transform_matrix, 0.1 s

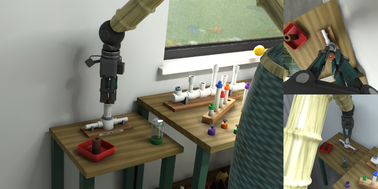R 778 9 131, 1 1 -100, 68 -73 0, 18. Camera -259 755 646, 70 -61 -36, -63 -77 7
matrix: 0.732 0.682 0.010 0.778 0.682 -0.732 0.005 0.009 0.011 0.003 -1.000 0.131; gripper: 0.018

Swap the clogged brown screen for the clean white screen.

matrix: 0.707 0.707 0.010 0.777 0.707 -0.707 0.005 0.010 0.011 0.003 -1.000 0.131; gripper: 0.033
